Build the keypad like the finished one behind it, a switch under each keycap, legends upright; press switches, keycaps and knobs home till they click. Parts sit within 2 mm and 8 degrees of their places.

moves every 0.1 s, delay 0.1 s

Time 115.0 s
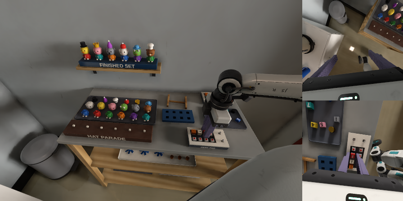C542 R558623333501600500492500400027e621539297 L381555288500600500587500550128e384503214 E471542

hold
hold
hold
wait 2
R500491500
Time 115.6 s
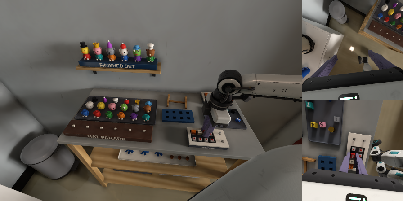C542 R558623333501600500492500400020e621539297 L381555288500600500587500550128e384503214 E471542

R501483501500499500503
R506485503
R513492506
R524496512500499500500
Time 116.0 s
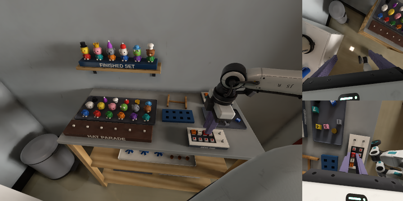C542 R560618334501600500493500400020e622538295 L381555288500600500587500550128e384503214 E471542

R534497517500497501500
R541499520500497500500
R543500521500497500500
R542502521500497500500
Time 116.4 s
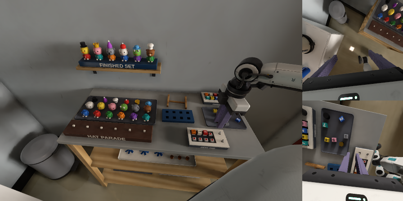C542 R575617342500600500497500400023e625536289 L381555288500600500587500550128e384503214 E471542

R538506519501497499500
R528513513501498499500
R516518508
R507514504
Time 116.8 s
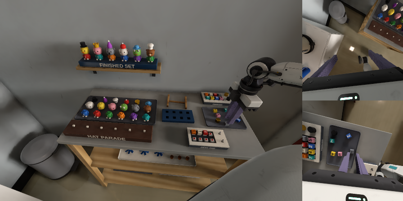C542 R590621349500600500501500400023e627535286 L381555288500600500587500550128e384503214 E471542

R502508501
hold
R500501500
hold
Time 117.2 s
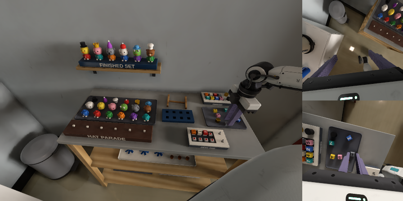C542 R591624350500600500501500400023e626535287 L381555288500600500587500550128e384503214 E471542

hold
R500506500500499500500
R500511501
R500510501
R500506500
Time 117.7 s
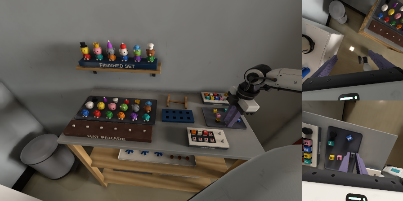C542 R591627350500600500501500400023e626535288 L381555288500600500587500550128e384503214 E471542

hold
hold
R499500500500500500477
hold
hold
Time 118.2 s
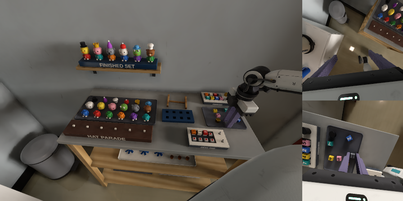C542 R591628350500600500501500400023e626536288 L381555288500600500587500550128e384503214 E471542

hold
hold
hold
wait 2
R500492500
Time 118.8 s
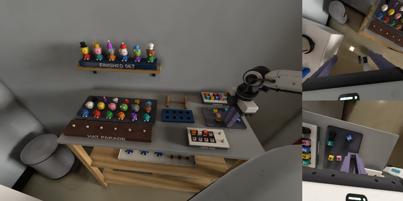C542 R591628350500600500501500400017e626536288 L381555288500600500587500550128e384503214 E471542

R499483499e504502494
R494476495500501500500
R486475491
R473483482499503500500
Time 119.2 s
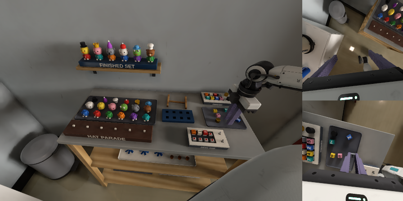C542 R590623350500600501501501400017e627536286 L381555288500600500587500550128e384503214 E471542

R460494475499504500500
R455500472500504500500
R457501473500504501500
R468503479499503501500
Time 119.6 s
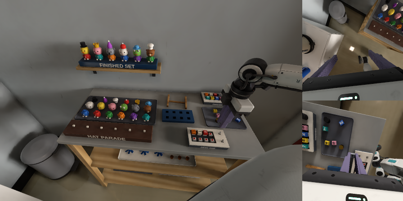C542 R574617339501600501496501400017e626536287 L381555288500600500587500550128e384503214 E471542

R481504487
R491505494
R497505499
R500504500
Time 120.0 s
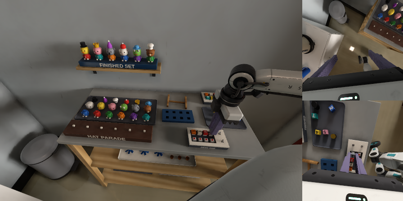C542 R564618333500600500493500400017e625537290 L381555288500600500587500550128e384503214 E471542

hold
hold
hold
R500502500500501500500
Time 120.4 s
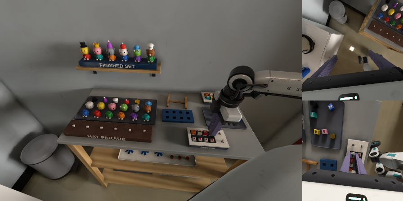C542 R564619333500600500493500400017e625537291 L381555288500600500587500550128e384503214 E471542

R500505500
R500506500
R500506500
R500507500
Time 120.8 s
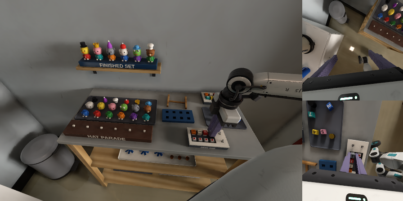C542 R564621332500600500492500400017e625537291 L381555288500600500587500550128e384503214 E471542

R500509500
R500513500
R500516500
R500516499
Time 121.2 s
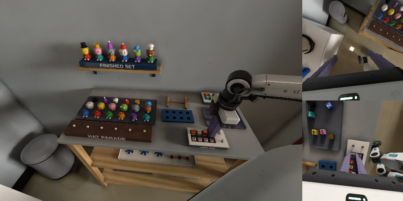C542 R565623333500600501492501400018e624537292 L381555288500600500587500550128e384503215 E471542

hold
R500515499
hold
R500514499
R500507500
R500501500499500500510
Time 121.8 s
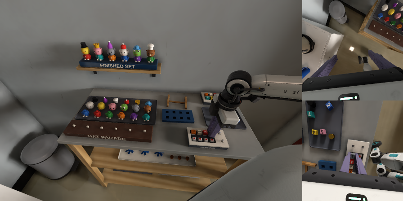C542 R565623333500600501492501400017e624537292 L381555288500600500587500550128e384503215 E471542

R500500500500500500503
R500499500
hold
hold
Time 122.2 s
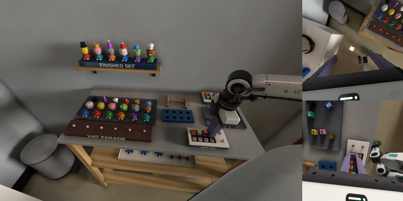C542 R564623333500600501492501400020e624537291 L381555288500600500587500550128e384503214 E471542

hold
hold
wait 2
R500493500
R500485501500500500503
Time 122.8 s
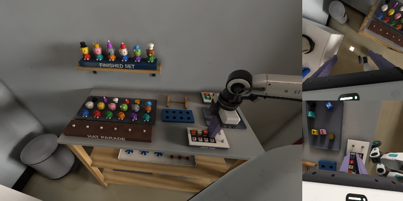C542 R564622333500600500492500400020e624537291 L381555288500600500587500550128e384503214 E471542

R504487504
R508493509500499500500
R516496518
R524496527500498500500
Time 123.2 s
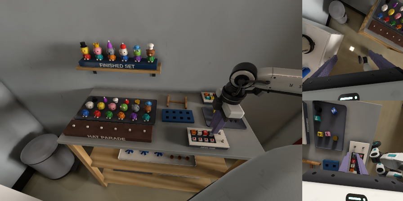C542 R567617336500600500493500400023e625536290 L381555288500600500587500550128e384503214 E471542

R528498531500498500500
R530500533500498500500
R530500533500497500500
R530500533
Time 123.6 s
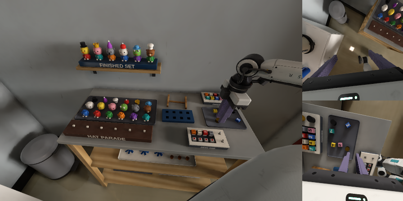C542 R580616350500600500496500400023e625536291 L381555288500600500587500550128e384503214 E471542

R530500533500498499500
R530501533500497499500
R529505532
R527510529501498500500
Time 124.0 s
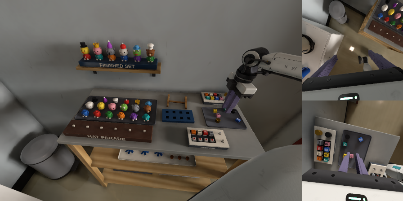C542 R593617365500600499500499400023e622538296 L381555288500600500587500550128e384503214 E471542

R519513521
R511515513501499499500
R505512506
R502507502
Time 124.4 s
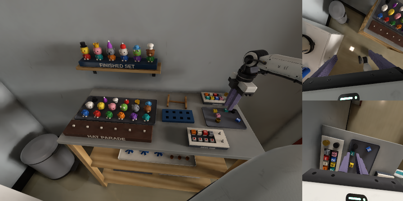C542 R600623373500600499502499400023e618541302 L381555288500600500587500550128e384503214 E471542

R500503500
hold
hold
hold
R500506500500501500500
